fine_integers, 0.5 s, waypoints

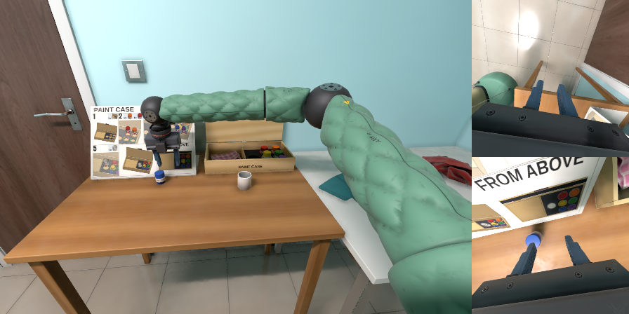R 837 70 891, 17 -3 -99, -15 -99 0, 57. L 741 564 962, 0 1 -100, 98 -19 0, 29. Base. Camera 151 -18 1244, 86 -22 -46, -24 -97 1
83663,7004,89124,31034,-2377,2643,5702,74117,56416,96229,-24207,-19919,-26,2855,0,0,0

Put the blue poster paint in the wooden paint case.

84032,11090,89003,31062,-2382,2705,5702,74102,56351,96272,-24207,-19918,-28,2855,4,-3,3
